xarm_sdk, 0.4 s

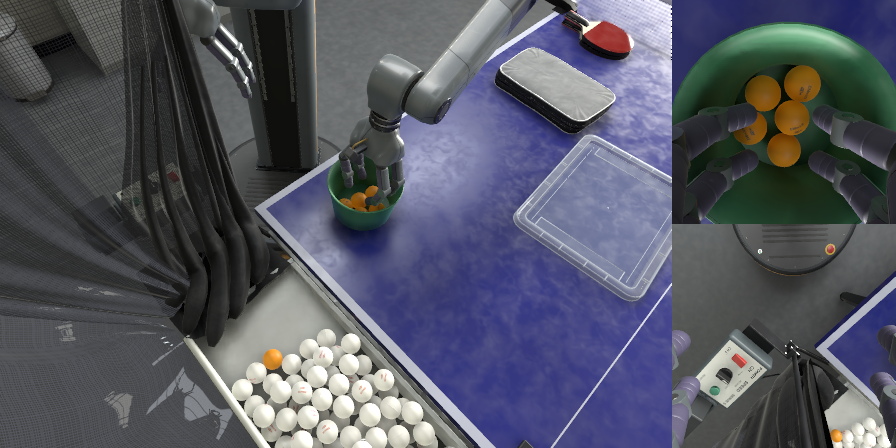R 366 -56 278, 0 0 -100, 0 100 0, 151, tips 22 -87 176, 22 87 176, -22 87 176, -22 -87 176. L 451 283 83, 10 -10 -99, -70 -71 0, 45, tips 22 32 176, 22 -32 176, -22 -32 176, -22 32 176. Camera 1031 229 823, -54 -1 -84, -6 100 3
right.set_servo_cartesian([366.0, -56.2, 277.7, -180.0, 0.0, 180.0])
right.set_gripper_position(850)
right.move_thumb(22.1, -87.4, 176.0)
right.move_index(22.1, 87.2, 176.1)
right.move_middle(-22.1, 87.2, 176.1)
right.move_ring(-22.1, -87.2, 176.1)
left.set_servo_cartesian([451.5, 283.4, 82.5, -180.0, -8.2, -44.5])
left.set_gripper_position(252)
left.move_thumb(22.1, 32.3, 176.1)
left.move_index(22.1, -31.8, 175.9)
left.move_middle(-22.1, -31.9, 175.7)
left.move_ring(-22.1, 32.1, 175.6)

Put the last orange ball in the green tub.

right.set_servo_cartesian([366.0, -56.4, 277.7, -180.0, 0.0, 180.0])
left.set_servo_cartesian([461.5, 277.8, 122.9, -180.0, -8.2, -44.5])
left.set_gripper_position(251)
left.move_thumb(22.1, 32.3, 176.0)
left.move_index(22.1, -31.4, 175.8)
left.move_middle(-22.1, -32.1, 175.7)
left.move_ring(-22.1, 32.3, 175.6)
